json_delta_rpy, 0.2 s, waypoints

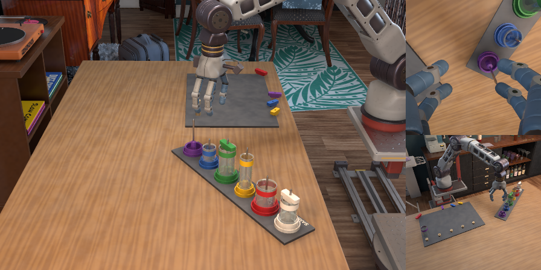R 913 266 150, 2 0 -100, 44 90 1, 63, tips 19 -40 146, 18 39 146, -18 39 146, -18 -39 146. Base. Camera 943 1577 772, -1 -88 -48, -100 0 1

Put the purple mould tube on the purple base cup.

{"arm": {"position": {"x": -0.1, "y": -50.0, "z": 10.0}, "rotation": {"roll": -0.6, "pitch": 0.4, "yaw": 0.3}, "thumb": {"thumb_x": 0.0, "thumb_y": -0.4, "thumb_z": 0.0}, "index": {"index_x": 0.0, "index_y": 0.6, "index_z": 0.0}, "middle": {"middle_x": 0.0, "middle_y": 0.6, "middle_z": 0.0}, "ring": {"ring_x": 0.0, "ring_y": -0.7, "ring_z": 0.0}}, "base": {"forward": 0.0, "left": 0.6, "turn_left": 0.0}}
